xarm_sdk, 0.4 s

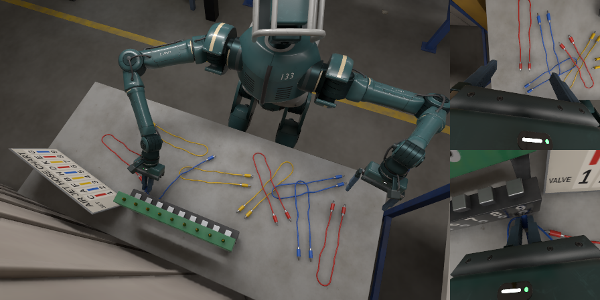R 581 -322 861, 61 -1 -79, -1 -100 0, 13. L 375 427 1038, 35 -5 -93, -19 -98 -1, 110. Base. Camera 744 116 1935, -36 -18 -91, -37 93 -3
right.set_servo_cartesian([580.6, -321.7, 860.6, 179.7, -37.7, -0.6])
right.set_gripper_position(97)
left.set_servo_cartesian([375.0, 426.8, 1037.9, -179.2, -20.9, -11.0])
left.set_gripper_position(850)
base.move(0.0, 0.0, 0.0)

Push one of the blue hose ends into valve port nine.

right.set_servo_cartesian([594.5, -321.2, 861.4, 179.6, -38.7, -0.7])
right.set_gripper_position(0)
left.set_servo_cartesian([375.4, 426.8, 1037.5, -179.2, -20.9, -11.0])
base.move(-0.1, -0.1, 0.0)
